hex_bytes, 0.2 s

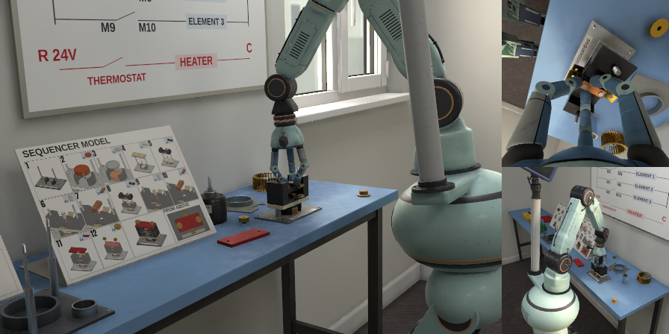R 96 349 1592, 8 99 -7, -78 11 62, 15, tips 0 -14 146, 15 8 146, -14 8 146. Base. Camera 445, -1 19 98, 100 4 0

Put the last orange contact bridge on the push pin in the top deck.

800800800800800800E058007E98038148078017EC807801800800800
